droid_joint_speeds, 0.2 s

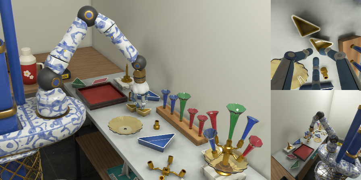R joints -15 35 -36 112 40 39 -2, 499 -81 70, 12 4 -99, 71 -70 6, 20, tips 0 -18 147, 15 9 146, -15 9 146. Torso joints 491. Base. Camera -285 -1325 893, 46 77 -45, 87 -50 3

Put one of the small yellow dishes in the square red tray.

[0.04, 0.07, 0.08, 0.04, 0.08, -0.10, -0.06, 0.86, 0.000, 0.000, 0.000, 0.000, 0.000, 0.000, 0.000, 0.000, 0.000, 0.000, 0.000, 0.000, 0.00]
